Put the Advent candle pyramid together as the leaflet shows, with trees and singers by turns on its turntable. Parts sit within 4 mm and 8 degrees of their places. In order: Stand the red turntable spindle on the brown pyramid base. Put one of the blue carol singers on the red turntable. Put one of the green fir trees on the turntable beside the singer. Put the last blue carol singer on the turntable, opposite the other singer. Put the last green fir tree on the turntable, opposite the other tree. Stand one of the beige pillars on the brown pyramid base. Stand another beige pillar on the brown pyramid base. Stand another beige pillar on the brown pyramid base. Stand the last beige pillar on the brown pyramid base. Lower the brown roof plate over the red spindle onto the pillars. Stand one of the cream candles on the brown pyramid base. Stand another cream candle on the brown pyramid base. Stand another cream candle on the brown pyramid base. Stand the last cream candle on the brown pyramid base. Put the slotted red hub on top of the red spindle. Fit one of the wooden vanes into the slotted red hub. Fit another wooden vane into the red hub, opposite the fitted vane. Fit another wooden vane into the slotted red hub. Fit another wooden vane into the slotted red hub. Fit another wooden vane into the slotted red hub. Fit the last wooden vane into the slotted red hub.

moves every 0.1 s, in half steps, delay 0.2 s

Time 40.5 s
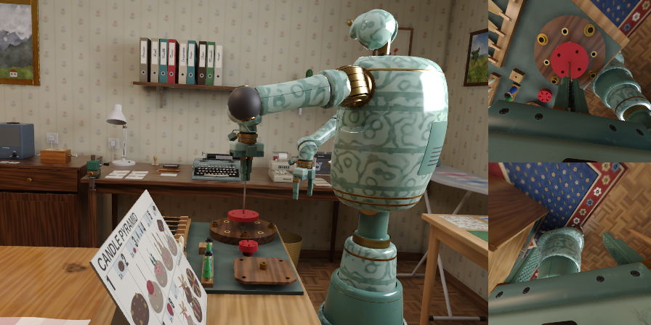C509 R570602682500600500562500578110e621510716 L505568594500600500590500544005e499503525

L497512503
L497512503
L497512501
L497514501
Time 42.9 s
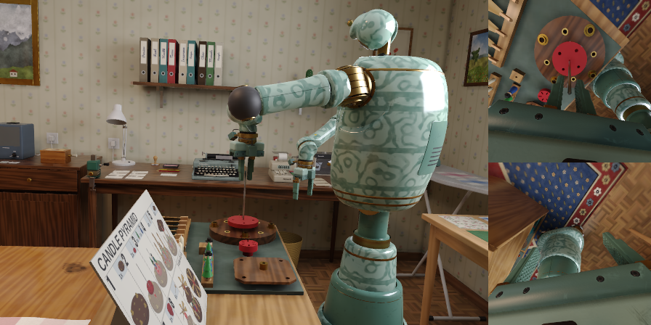C509 R570602682500600500562500578110e621510716 L505564594500600501590500544020e499501524

L492428494506510501500
L490418484507514503500
L486422474509514504500
L482438463509514504500
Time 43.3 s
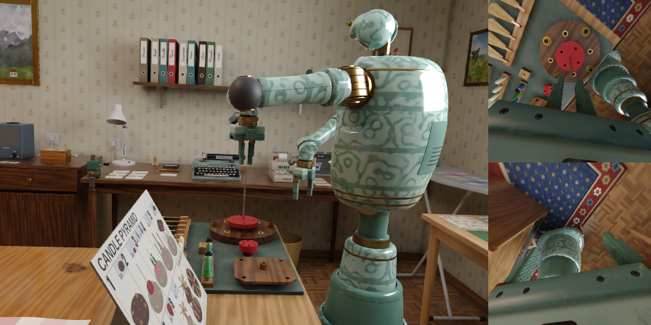C509 R570602682500600500562500578110e621510716 L504548592498600505593500537020e500494519

L476466452510514502500
L472488441510516502500
L469516428512518503500
L464540420514520502508
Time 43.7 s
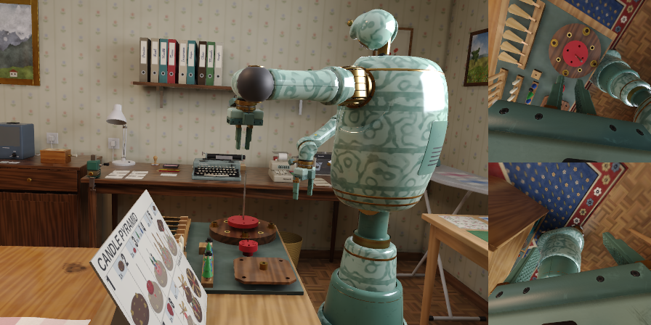C509 R570602682500600500562500578110e621510715 L501539583497599512596500529020e505490509

L464560415516522503500
L464568420518524504505
L466576421516524503500e585478436
L467580423517522501506
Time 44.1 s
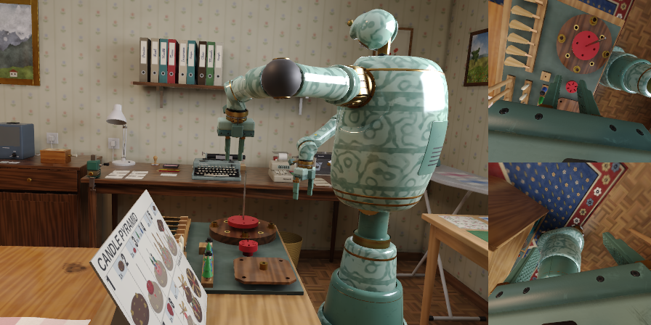C509 R570602682500600500562500578110e621510716 L494548566497597524599499513034e519487492

L467584428515520500500
L468588430513518501500
L471594434508514502500
L472598436
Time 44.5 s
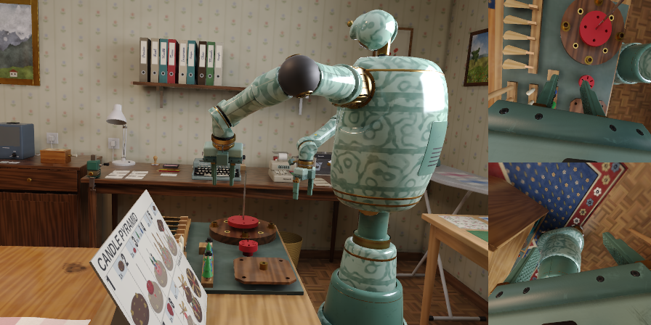C509 R570602682500600500562500578110e621510716 L487568548502593536600500496040e528486485

L475598444
L478596452500500500503
L484580468
L492562483
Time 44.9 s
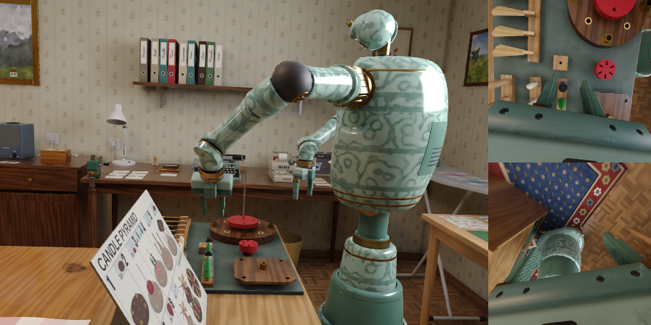C509 R570602682500600500562500578110e621510716 L482585537503592538600500493040e524488487

L495538496
L498518499
hold
hold
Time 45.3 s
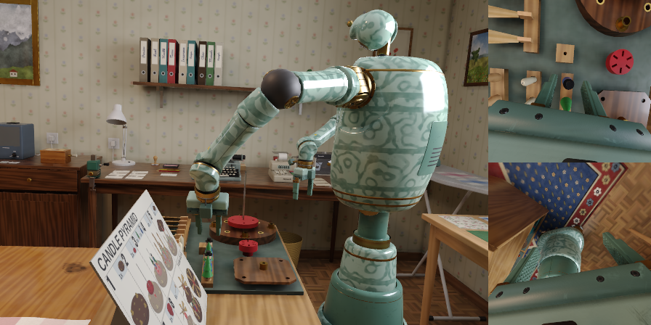C509 R570602682500600500562500578110e621510716 L480596534503592538600500493043e519493492

L497506501
L497524501
L499542502500500500494
L499556502
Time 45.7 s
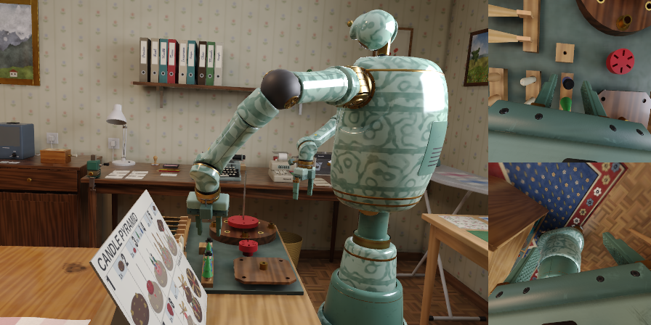C509 R570602682500600500562500578110e621510716 L481598534503592538600500493043e518494493

L497560501498498499496
L497552501
L498542499
L498526499
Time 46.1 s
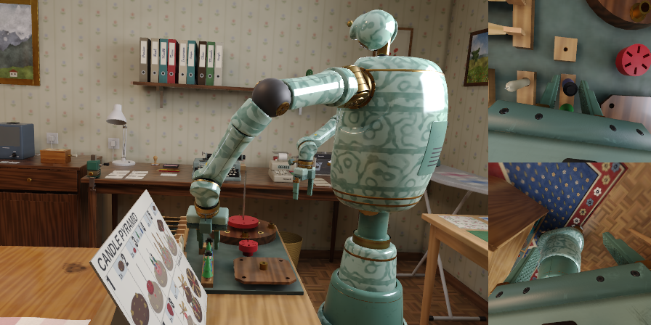C509 R570602682500600500562500578110e621510716 L481609534503593538600500494034e513500499

L497510501499500502466
hold
hold
hold
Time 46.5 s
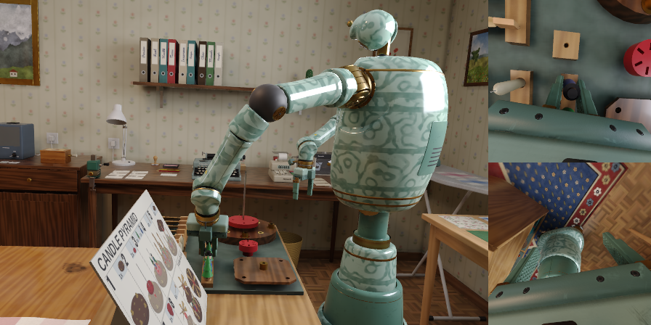C509 R570602682500600500562500578110e621510716 L481612534502593538600500494022e513501500

L497502501
L497490501
L499476502
L499474502
L498478504
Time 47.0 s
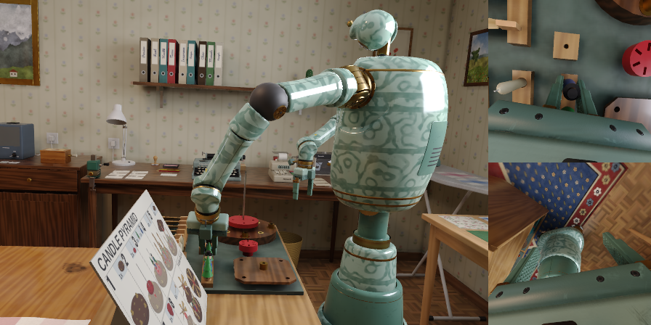C509 R570602682500600500562500578110e621510716 L481609534502593537600501494022e514499498

L498476508
L500470513
L506456534501502498500
L513444559501506498500
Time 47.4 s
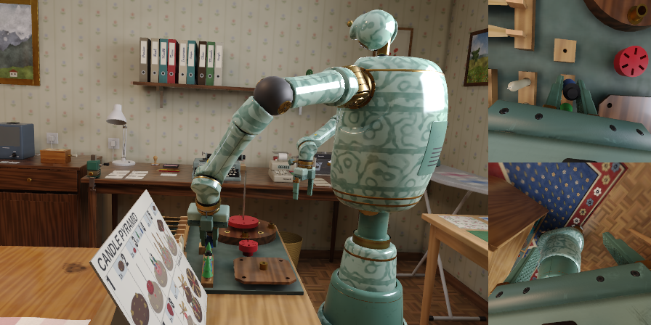C509 R570602682500600500562500578110e621510716 L481603535502593537600501494022e516496495

L518446585500524500500
L524460601500544500500
L529480615501560498500
L531496620501568498500
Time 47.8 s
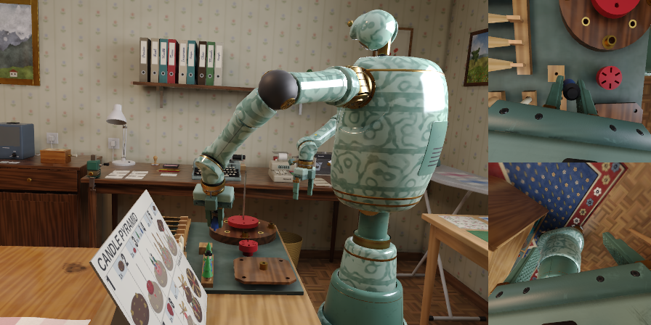C509 R570602682500600500562500578110e621510716 L486592551508593537597501477022e516494495

L531508620500568500500e450518565
L529514619500562500500e452520575
L525518613500546500500e459518576
L522524600500526500500e472522564
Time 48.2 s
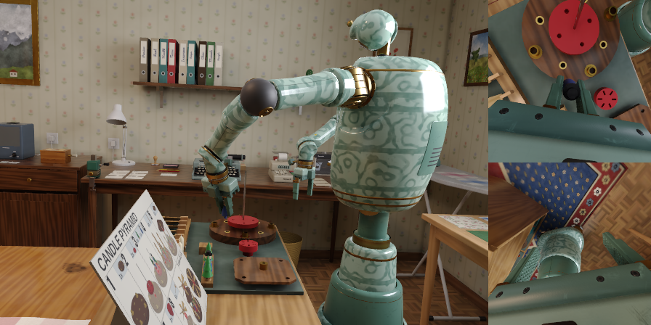C509 R570602682500600500562500578110e621510716 L492591574523593530578501438022e507498506

L515522577500510500500e484516543
L508518550500502500500
L500512524
hold
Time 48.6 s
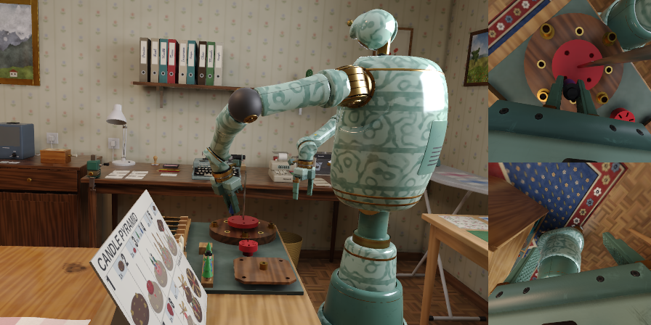C509 R570602682500600500562500578110e621510715 L497595594528593525566500425022e499505526

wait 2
L497504501
hold
L496508500
L496514500
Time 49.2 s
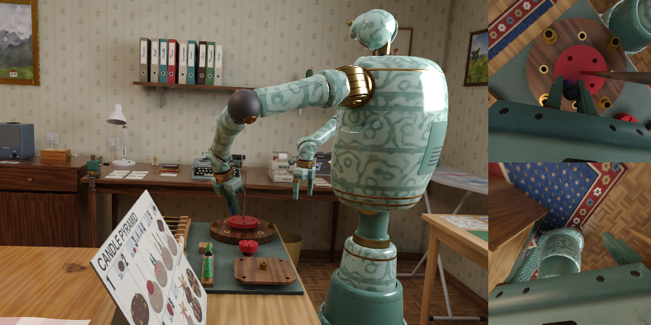C509 R570602682500600500562500578110e621510715 L497596595528593525566500425022e499505527

L496516500
L496516500
L497514503
L497514503
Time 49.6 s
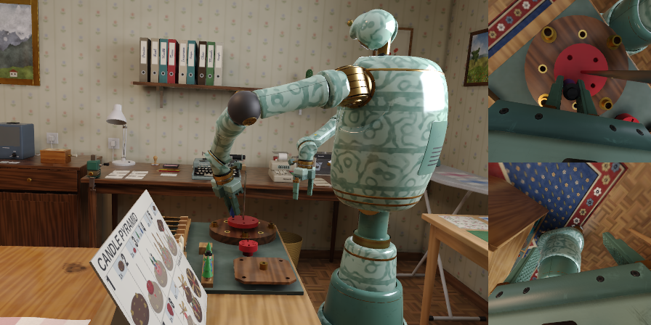C509 R570602682500600500562500578110e621510716 L497598594528593525566500425022e499506527

L497514503
L496512500
L496512500
L496514500
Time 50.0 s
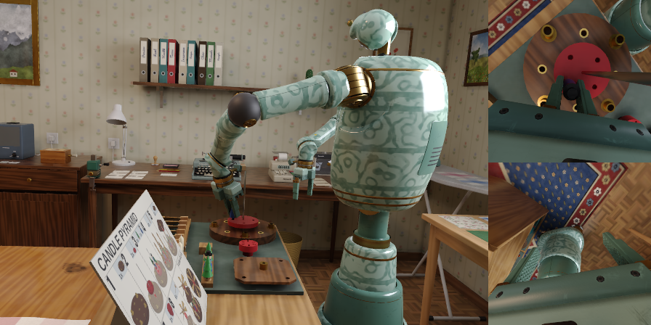C509 R570602682500600500562500578110e621510716 L497600594528593525566500425022e499507528

L497516501
L495514502
hold
L497508501
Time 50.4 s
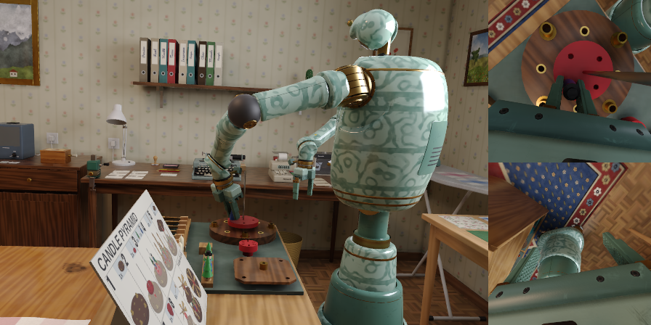C509 R570602682500600500562500578110e621510716 L497602594528593525566500425022e499508529

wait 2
L497506501
L497504501500500500510
hold
L496500500
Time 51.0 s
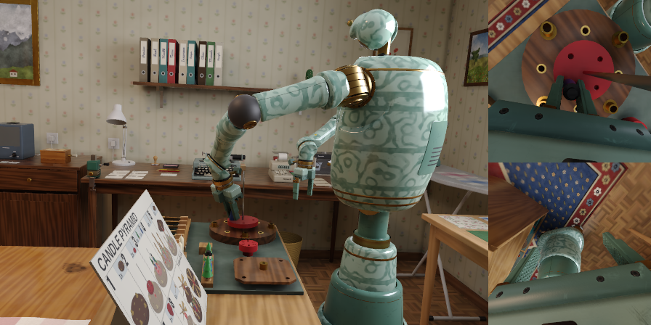C509 R570602682500600500562500578110e621510715 L497602594528593525566500425032e499508529

L487488494
L478476485
L471466473
L462462463
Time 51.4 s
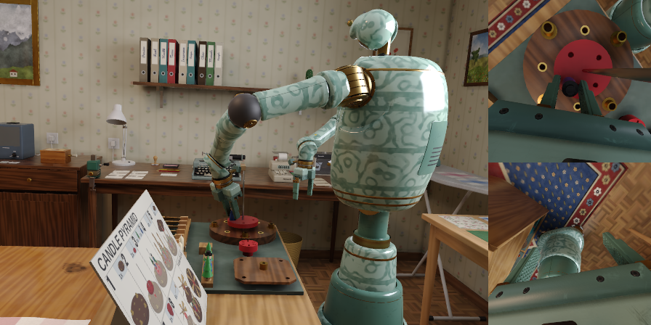C509 R570602682500600500562500578110e621510716 L496599593528593526566501425032e499508528

L453464441
L446472422498506499500
L444484406498524499500
L451492400500542500504
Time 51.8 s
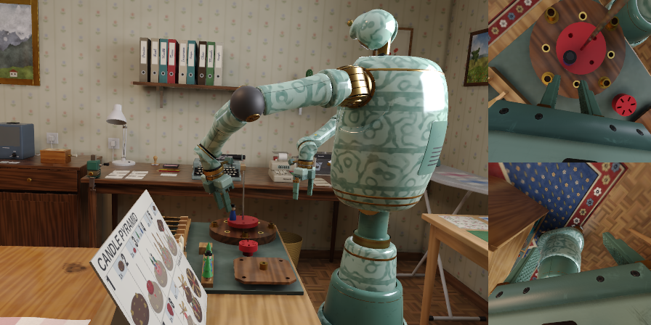C509 R570602682500600500562500578110e621510716 L486590580528593525565501424032e501502518

L464486397501552498500e517476457
L475476401498556499504
L491478401498560499500
L504492401498560499504
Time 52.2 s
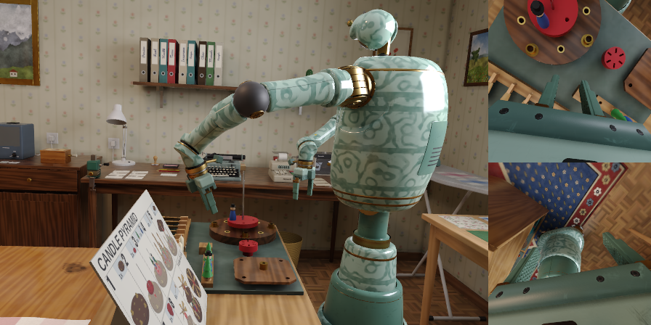C509 R570602682500600500562500578110e621510716 L479586559535593514535501406040e503499513

L508512391498562499500
L510528388498564499500
L512538393500556500500
L510540408500544500500
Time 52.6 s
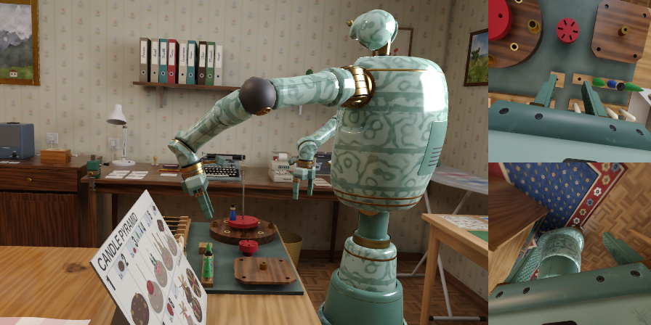C509 R570602682500600500562500578110e621510716 L481587536537593496489501401044e507498506

L506536430498528499500
L502528457
L499516482
hold
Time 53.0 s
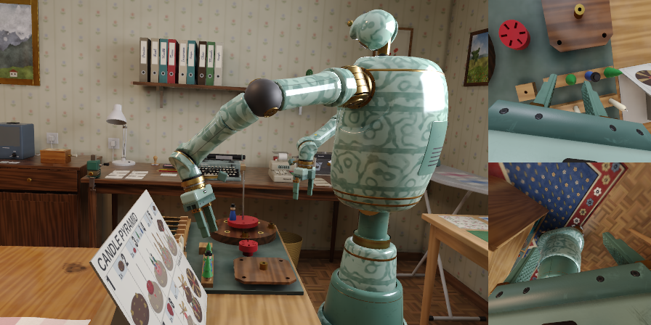C509 R570602682500600500562500578110e621510716 L483594520536593488468501405044e510499503

hold
L497504501
L497508501
L497528501
L497548501499500502496
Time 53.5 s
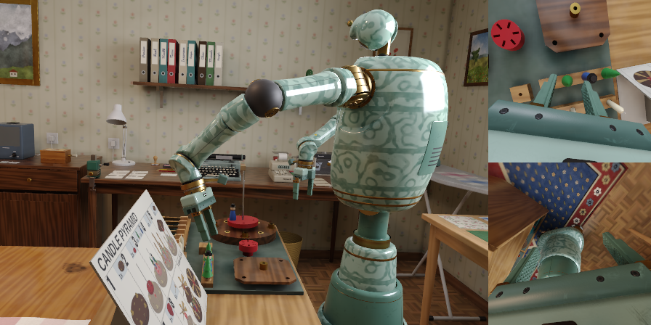C509 R570602682500600500562500578110e621510716 L483594519536593488468500405044e510499503

L498560499
L496564498
L496558500
L496548500e499510506
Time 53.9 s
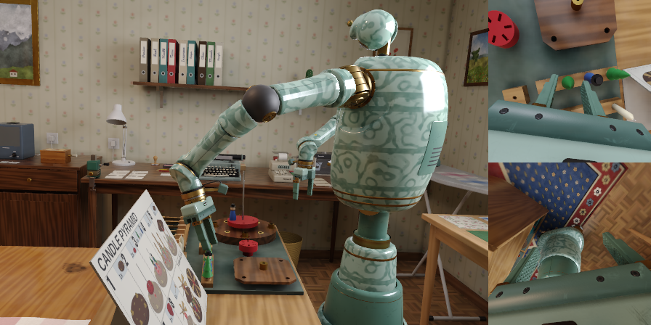C509 R570602682500600500562500578110e621510716 L483604519535593488468500405040e508505508

L497528501
L496510500502500501460
hold
L496504500
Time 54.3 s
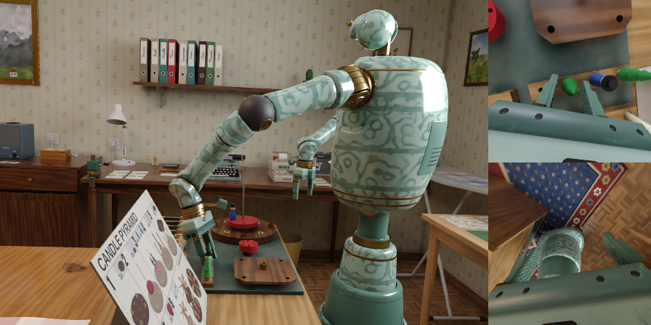C509 R570602682500600500562500578110e621510716 L483612519535593488468500405038e507508511

hold
L497502501
L497490501
L497478501
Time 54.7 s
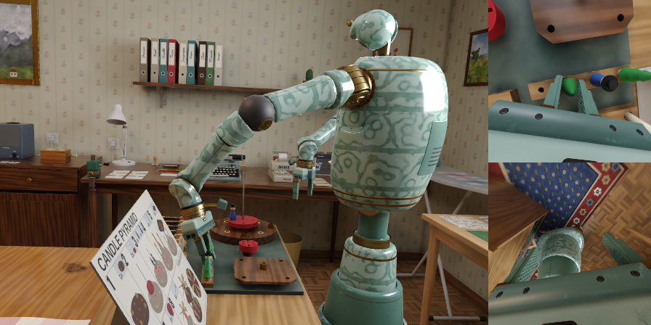C509 R570602682500600500562500578110e621510716 L483612519535593489468501405026e507508511

L497476501
L497480503
L497482505
L499476513
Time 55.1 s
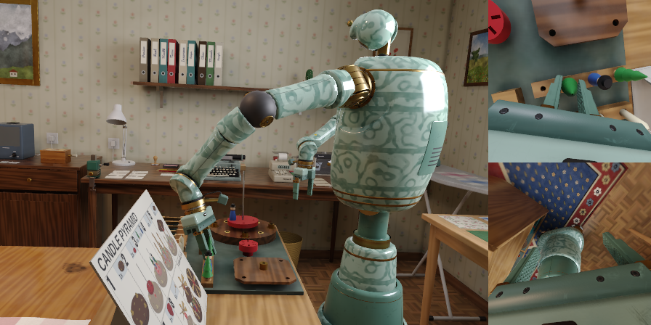C509 R570602682500600500562500578110e621510716 L483608519534593489468501405026e507505509

L503460526
L509448548
L511442571
L510442593499502497500
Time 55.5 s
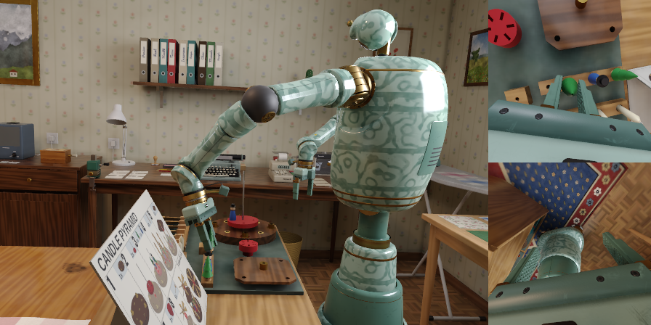C509 R570602682500600500562500578110e621510716 L484599523534593489468500405026e509500504

L510450606499504497500
L508458612499508497500
L506466615499514497500e479492532
L506472615500522500500e473492545
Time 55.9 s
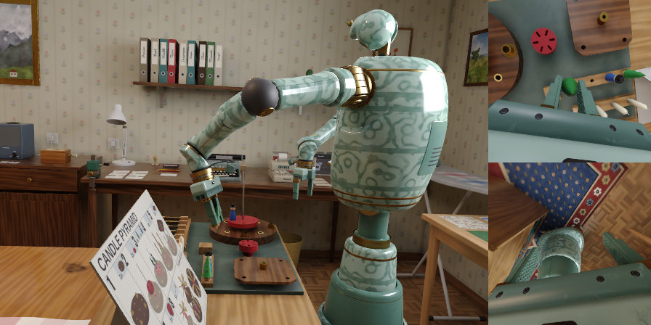C509 R570602682500600500562500578110e621510716 L487587543534593488466500406026e506498509

L506478615500526500500e474496552
L507482613500526500500e474500561
L511486615500528500500e475498568
L514490617500530500500
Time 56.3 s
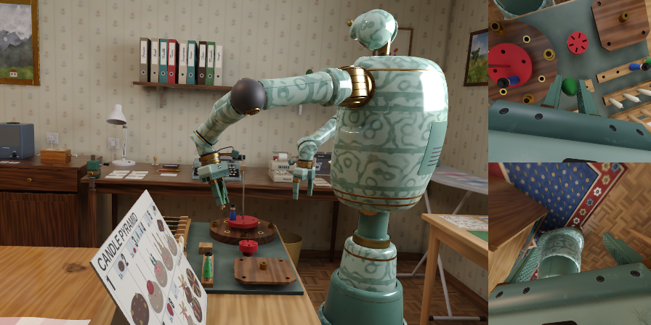C509 R570602682500600500562500578110e621510715 L489580568532593482451500413026e498499525

L520500609500528500500
L528510601500524500500
L536524579500520500500
L541538559502516501500
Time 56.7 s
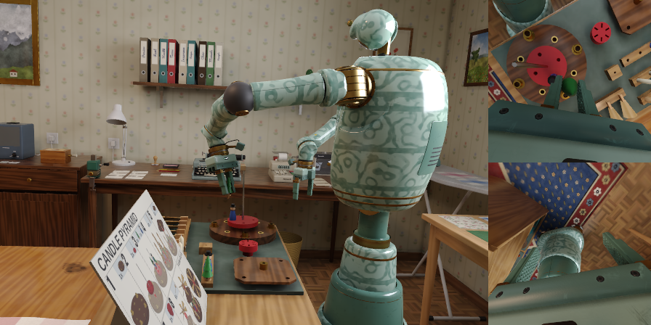C509 R570602682500600500562500578110e621510715 L493578588528593476436500424026e495500540

L540558534503512499500
L535568519501508498500
L523564508500504500500
L506550505e503514495
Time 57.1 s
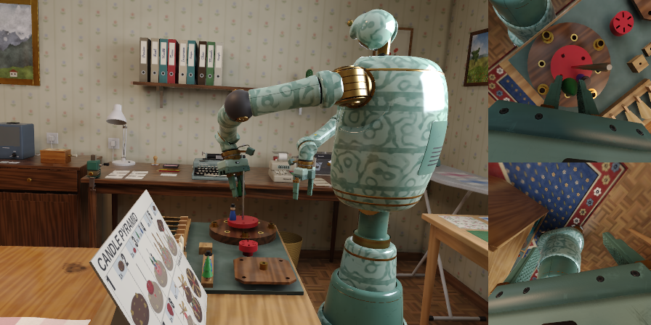C509 R570602682500600500562500578110e621510716 L503588601525593473426500433026e496509554

L499530502
hold
hold
hold
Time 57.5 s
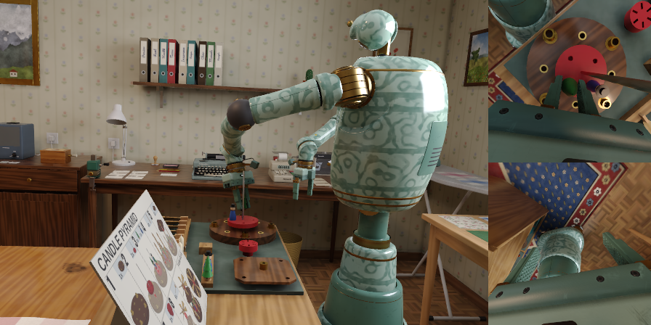C509 R570602682500600500562500578110e621510716 L506596602525593472425500433026e497512556

hold
L494508504500500496500
L494512504501500494500
L494514504503500495500
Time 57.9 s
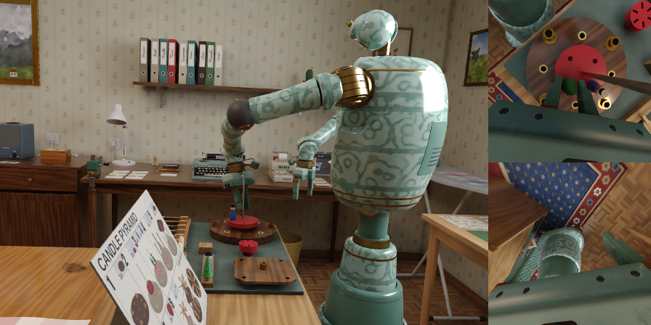C509 R570602682500600500562500578110e621510716 L506596602526593473425501433026e497512556

L496514505
L497514503
L497514503
L497514503
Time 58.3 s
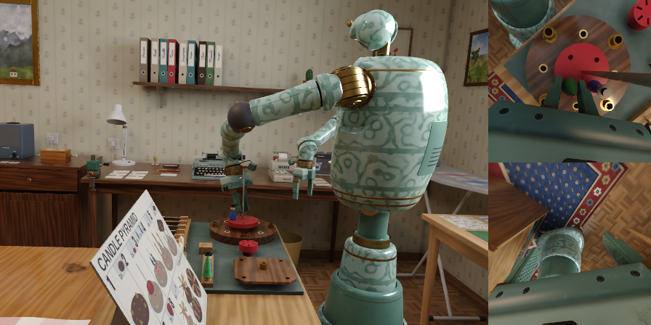C509 R570602682500600500562500578110e621510716 L505598602528592474425504433026e498513556

L497514503
L497514503
L497512503
L497512503
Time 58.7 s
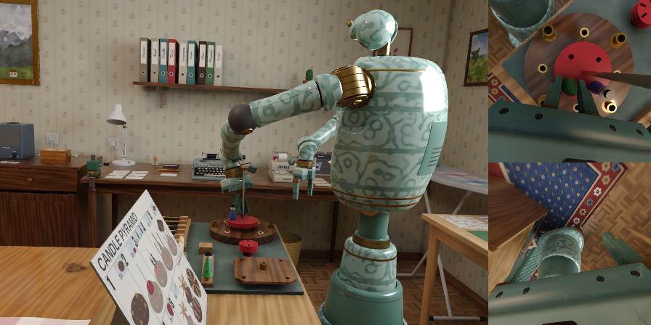C509 R570602682500600500562500578110e621510716 L505600602528592474425504433026e498515557

L497512501
L497512501
hold
L496508500498500499500
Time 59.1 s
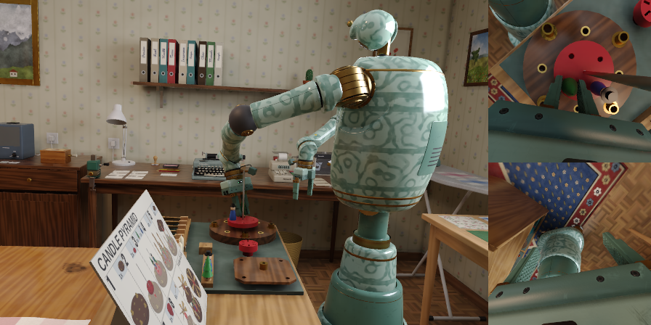C509 R570602682500600500562500578110e621510716 L506601602528592474425504434026e499516557

hold
hold
L497506501
L497504501500502500510
L497504501500500500509
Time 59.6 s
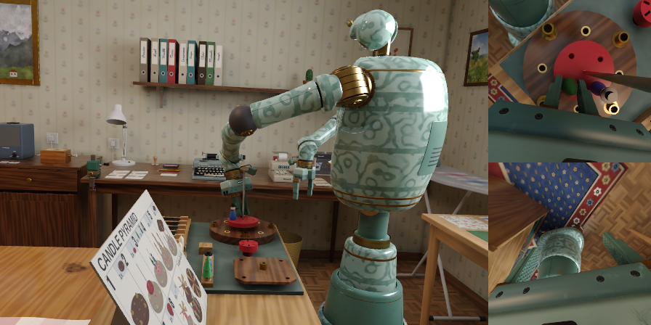C509 R570602682500600500562500578110e621510716 L505601602528592474426504433026e499516558

hold
hold
L494502504
L489490510500496500500
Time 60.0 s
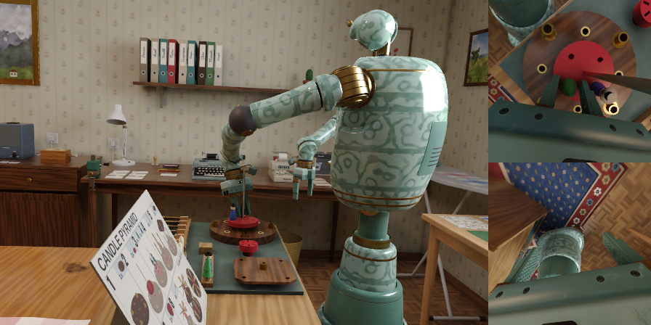C509 R570602682500600500562500578110e621510716 L506601602528592474425504433035e499516557

L481474518500488500500
L472460518498470499500
L467448514498452499500
L464440501500438500500
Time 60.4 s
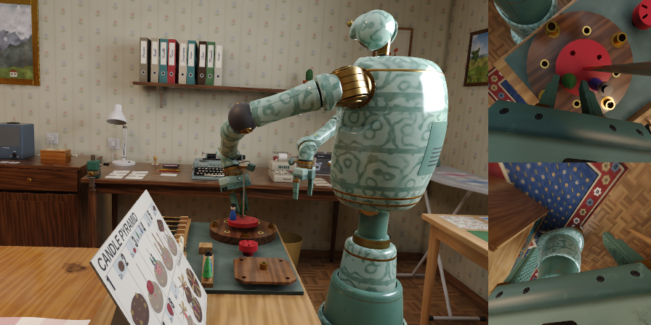C509 R570602682500600500562500578110e621510716 L503597604530592476430504428035e498514557

L464438488500430500500
L465442475500424500500e492444404
L467448467498424499500
L469456462498424499500
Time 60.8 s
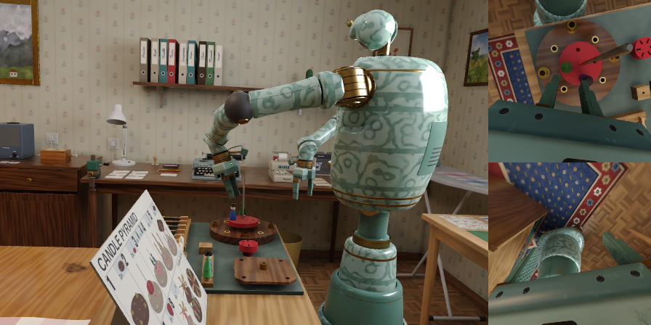C509 R570602682500600500562500578110e621510716 L496582602538592495478503402035e495504545

L471462458498424499500
L473468454500424500500
L473472453500422500500
L475476449499422497500
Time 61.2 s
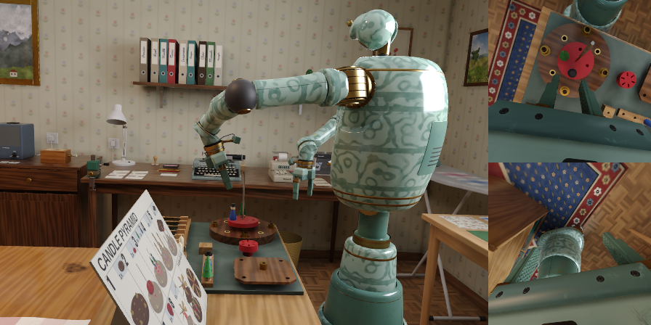C509 R570602682500600500562500578110e621510716 L491573594536592513527503404035e496498531

L477482450499424497500
L476486447500424500500
L479488446500424500500
L480492442498422499500
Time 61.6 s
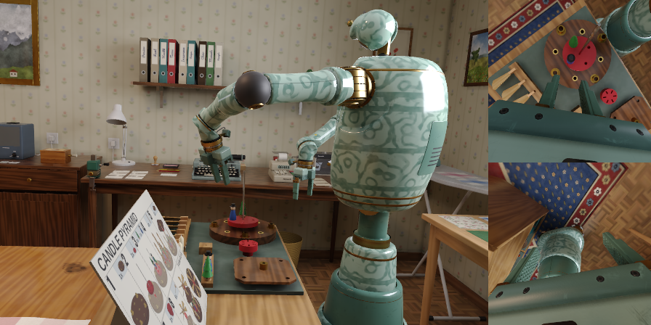C509 R570602682500600500562500578110e621510716 L485568581521592532580503440035e506493508

L480496442499424497503
L481498441501424498500
L484500440500424500500
L484504440498424499500
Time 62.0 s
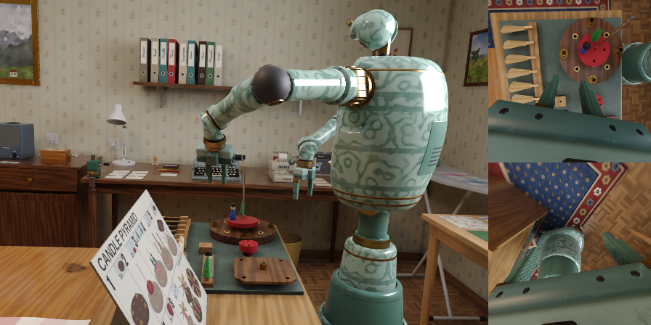C509 R570602682500600500562500578110e621510716 L482566568501592539600502494038e517490494

Re509496504 L485506438498424499500e571488447
L485508436500422500500
L489512438501422498500
L493516435501422498500
